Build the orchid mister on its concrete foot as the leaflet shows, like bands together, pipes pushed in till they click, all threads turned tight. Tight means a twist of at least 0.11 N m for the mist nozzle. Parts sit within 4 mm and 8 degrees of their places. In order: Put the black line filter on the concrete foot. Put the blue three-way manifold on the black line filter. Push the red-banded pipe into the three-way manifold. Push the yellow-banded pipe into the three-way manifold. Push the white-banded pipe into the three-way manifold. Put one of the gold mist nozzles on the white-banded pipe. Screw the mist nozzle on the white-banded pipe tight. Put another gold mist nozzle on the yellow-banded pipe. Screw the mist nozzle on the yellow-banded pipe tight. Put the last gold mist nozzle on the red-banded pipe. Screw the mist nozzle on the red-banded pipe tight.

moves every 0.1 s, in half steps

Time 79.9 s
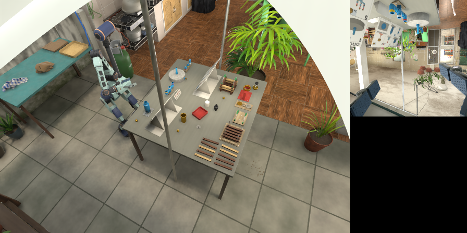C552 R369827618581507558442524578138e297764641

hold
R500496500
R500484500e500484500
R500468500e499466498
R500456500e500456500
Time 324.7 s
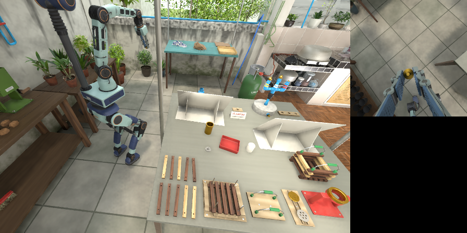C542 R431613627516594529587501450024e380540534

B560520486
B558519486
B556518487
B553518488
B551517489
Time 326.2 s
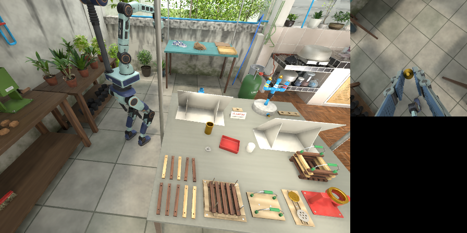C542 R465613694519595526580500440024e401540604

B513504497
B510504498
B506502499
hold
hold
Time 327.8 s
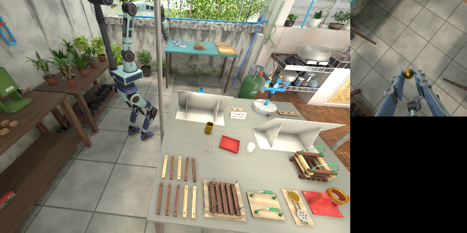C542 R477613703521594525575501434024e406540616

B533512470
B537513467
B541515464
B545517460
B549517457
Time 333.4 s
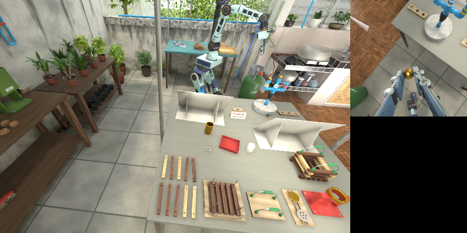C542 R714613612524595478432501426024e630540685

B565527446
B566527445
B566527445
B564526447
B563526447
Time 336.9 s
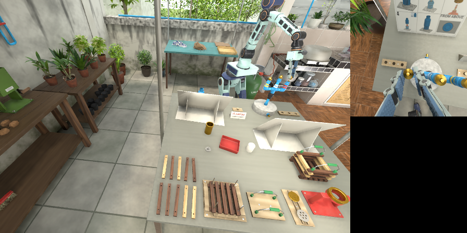C542 R737628523512593465405500469024e697541627

R500524502
R500518500
R500514500
R500510500
hold
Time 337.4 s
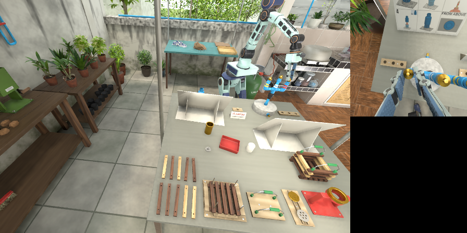C542 R737633523512593464405500468024e697541626

hold
R500504500500514500500
R500504500500532500500
R502504500502548500500
R502504500502556500500
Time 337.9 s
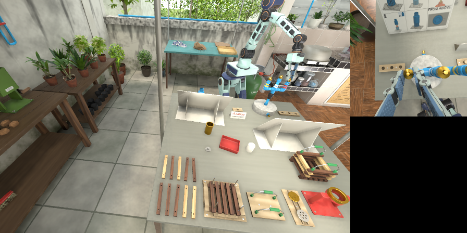C542 R737633523502593463400500495024e699541625

R502506500500562500500
R502506500500568498500
R502506500502570498500
R502506498502568500500
R504506497500568500500
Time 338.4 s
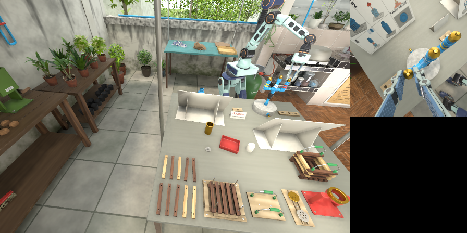C542 R738632523480593469416500555024e707544618

R502506498500566500500
R502506498500558500500
R502506498500550500512
R500506500500530500500
R500506500500512498500
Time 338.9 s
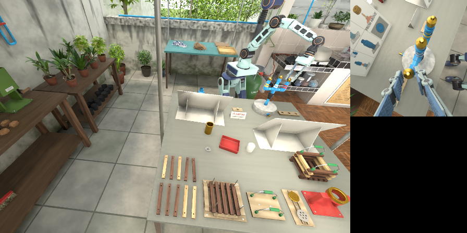C542 R739633523468593480446500584036e714550609

hold
R498500500502500498500
R498500498508500488500
R497500496516500477500
R493500497519500470500
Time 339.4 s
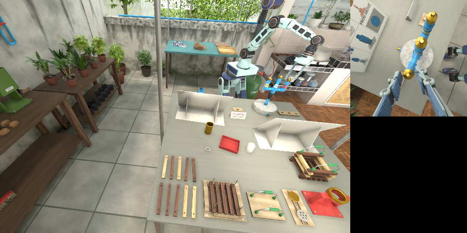C542 R738633522480597488446500584036e711550608

R495500497519500470500
R497500496517500472500
R497500496516500475500
R498500498509500484500
hold
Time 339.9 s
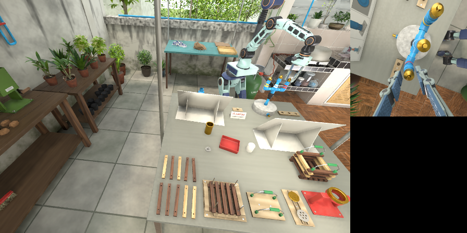C542 R737633522501600500446500584036e705552603

hold
hold
R500500500500454500497e487502494
R500500500500408500497
R498500498498396500500
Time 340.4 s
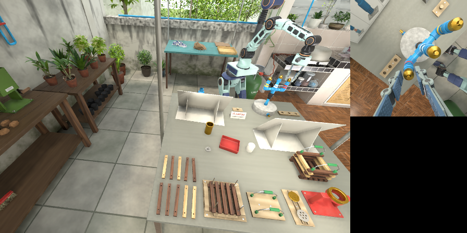C542 R737633522501600500416500554033e702552602

R500500500498394500500
R500500502500392500500
R500502500500392500500
R500502498500392500500
R500500500500392500500
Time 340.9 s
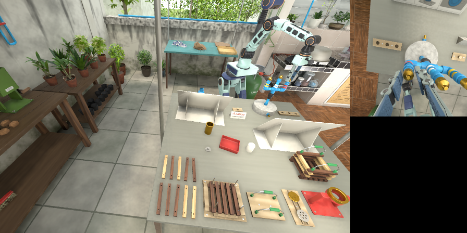C542 R737633522500600500411501455033e698553600

R500500500498394500500e478506490
R500500500498396500500
R500500500500396500500
R502500500500392500500
R500500500500394500500
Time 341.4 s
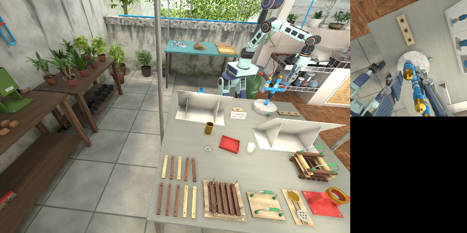C542 R737633522500600500491500400033e693555597

R498500500498394500500
R500502500498394500500
R500500502500396500500e475512484
R500500500500392500500
R498502498500392500500
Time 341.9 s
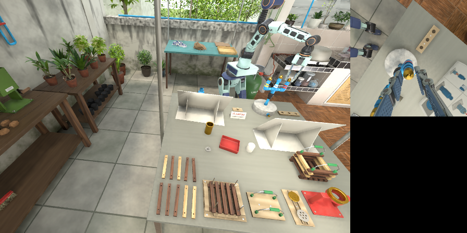C542 R737633522500600500580500441033e687557594

R500502502500394500500
R502500500500394500500
R500500500500392500500
R500500500500400500500
R500500500500440500500
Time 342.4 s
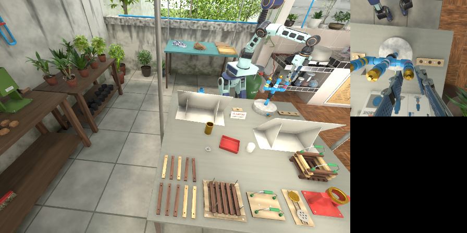C542 R737633522500600500595500531033e682561590

R500500500500480500500
hold
R500500500500502500467
hold
R500500500
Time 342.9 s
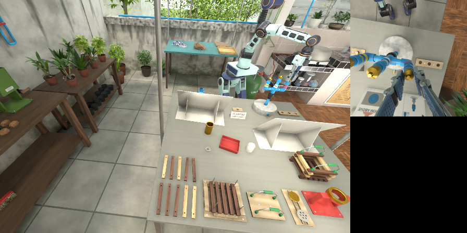C542 R737633522500600500594500534024e682562590

hold
hold
hold
R500500500500506500500
R500500500500544500500e503496504
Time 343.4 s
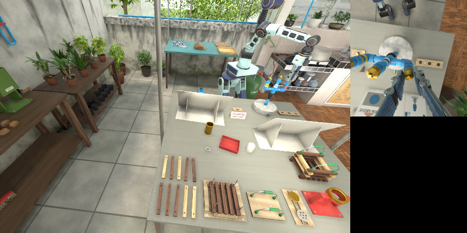C542 R737633522500600500595500532024e682562590

R500500500500584500500
R500500500500602500500
R500500500500606500500
R500500500500604500500
R500500500500604500500
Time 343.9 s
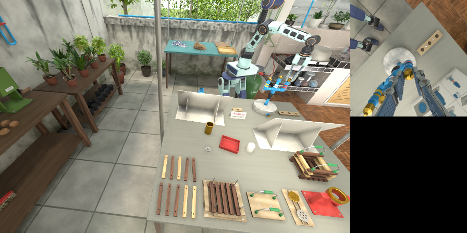C542 R737633522500600500577500437024e687557594

R500500500500606500500
R500500500500606500500
R500500500500604500500e516494509
R500500500500604500500
R500500500502606500500
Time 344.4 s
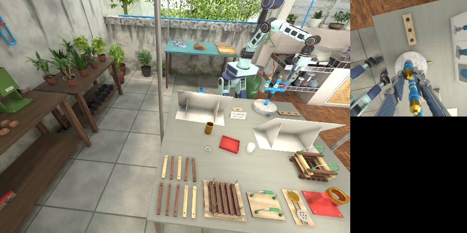C542 R737633522500600500488500401024e692555597

R500500500502606500500
R500500500500604500500
R500500500500606500500
R500500500502606500500
R500500500502604500500
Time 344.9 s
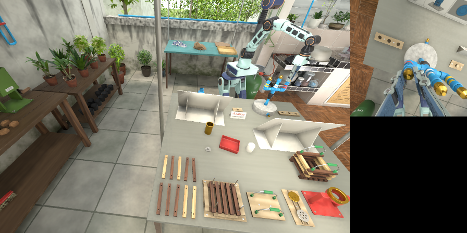C542 R737634522500600500414500449024e698553600

R500500500500604500500
R500500500500606500500
R500500500502606500500e511498502
R500500500502604500500
R500500500500604500500
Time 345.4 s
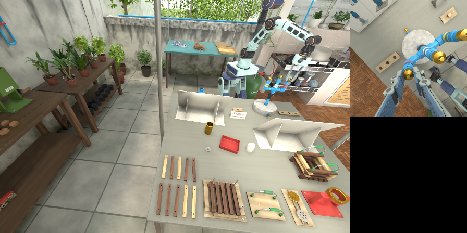C542 R737634522500600500410500545024e702552601

R500500500500606500500
R500498498500606500500
R500498498500604500500
R500498500500606500500
R500498500500606500500
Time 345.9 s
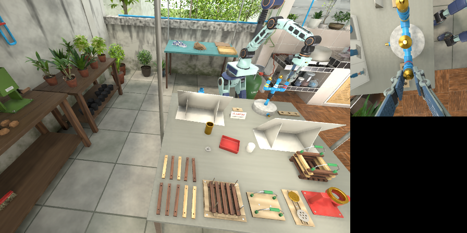C542 R737634522500600500490500600024e707551603

R500498500500604500500
R500498500500604500500e509500504
R500498500500604500500
R500498500500596500500
R502498500500560500500
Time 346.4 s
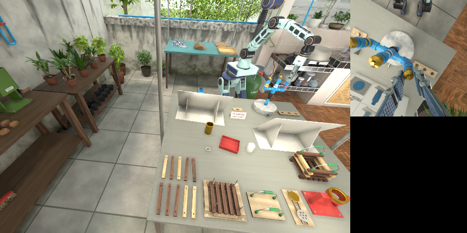C542 R737634522500600500580500559024e710551605

R500498500500522500500
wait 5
R500496500
hold
hold
R500496500500500500510
hold
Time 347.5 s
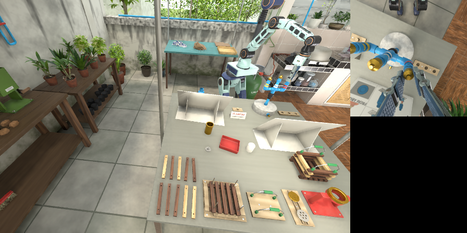C542 R737634522500600500583500556024e711551605

hold
hold
R500502500500476500500
R500502500500432500500
R500500500500404500500
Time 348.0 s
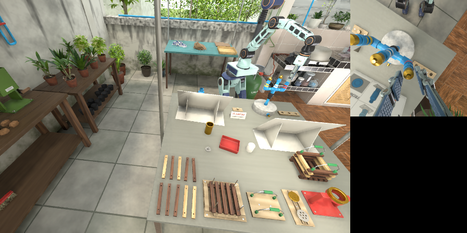C542 R737633522500600500567500574034e710551605

R500500500500396500500
R500500500500396500500
R498500500500394500500
R500500500500394500500
R500500500498396500500e478500494
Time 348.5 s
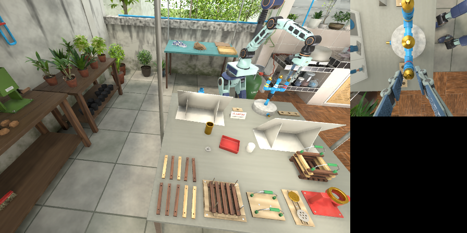C542 R737633522500600500474500597034e706552603

R500500500500396500500
R498500500500394500500
R500502500500394500500
R502500502500394500500
R500500500500396500500
